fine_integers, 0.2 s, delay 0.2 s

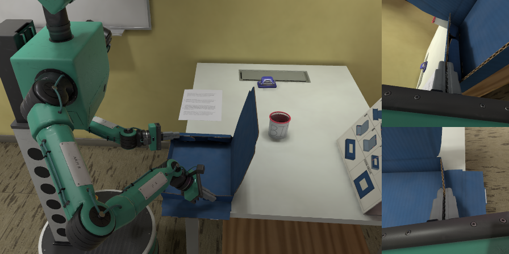R 569 -202 40, 71 14 -69, 17 -98 -3, 2. L 402 135 59, 94 33 -11, -1 -29 -96, 2. Base. Camera 591 -1124 1030, -8 80 -59, 100 8 -2
56943,-20218,3966,-27929,-2244,-11965,209,40187,13464,5899,-16110,8310,-11133,186,0,0,0

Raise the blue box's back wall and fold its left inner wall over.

56907,-20240,3569,-28119,-2292,-11716,5449,40200,13496,5901,-16045,8315,-11034,0,0,-3,1
